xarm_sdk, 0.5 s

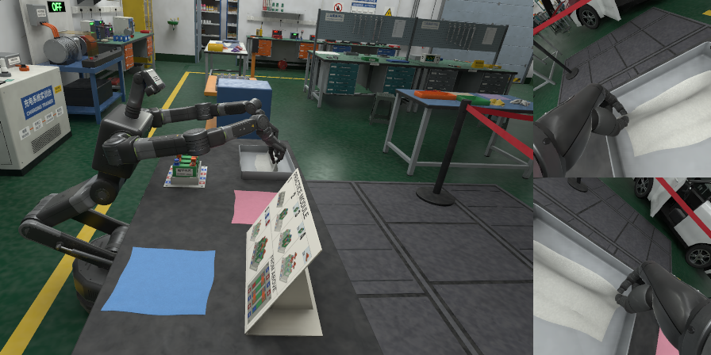R 770 -82 870, -5 7 -100, 100 1 -5, 0, tips 14 41 123, 16 54 125, 7 45 63, -10 43 56, -22 42 51. L 769 132 871, -5 -22 -97, -100 0 5, 0, tips 15 -41 123, 17 -55 124, 6 -45 63, -10 -43 56, -22 -42 51. Base. Camera 526 -1572 1513, 12 89 -44, 99 -10 8
right.set_servo_cartesian([770.4, -82.5, 869.9, -177.3, -4.2, 90.4])
right.set_gripper_position(0)
right.move_thumb(14.4, 40.9, 123.4)
right.move_index(16.4, 54.1, 124.6)
right.move_middle(6.7, 44.7, 62.9)
right.move_ring(-10.1, 43.2, 55.8)
right.move_little(-21.8, 41.7, 50.6)
left.set_servo_cartesian([768.7, 131.8, 870.5, 177.2, -12.9, -89.1])
left.set_gripper_position(0)
left.move_thumb(14.8, -41.5, 122.6)
left.move_index(16.7, -55.3, 124.2)
left.move_middle(6.4, -44.9, 62.5)
left.move_ring(-10.5, -42.6, 55.9)
left.move_little(-21.9, -41.6, 51.0)
base.move(0.0, 0.0, 0.0)

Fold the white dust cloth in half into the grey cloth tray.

right.set_servo_cartesian([787.2, -82.2, 843.8, -175.8, -4.0, 90.2])
right.move_thumb(16.6, 54.8, 118.4)
right.move_index(18.9, 40.8, 119.2)
right.move_ring(-10.2, 42.9, 55.8)
right.move_little(-21.1, 40.9, 51.4)
left.set_servo_cartesian([784.9, 132.0, 843.7, 175.5, -13.0, -88.8])
left.move_thumb(16.8, -53.4, 117.8)
left.move_index(18.0, -43.3, 119.1)
left.move_middle(6.4, -44.9, 62.9)
left.move_ring(-10.7, -42.8, 55.6)
left.move_little(-21.5, -41.5, 50.9)
base.move(0.0, -0.1, 0.0)
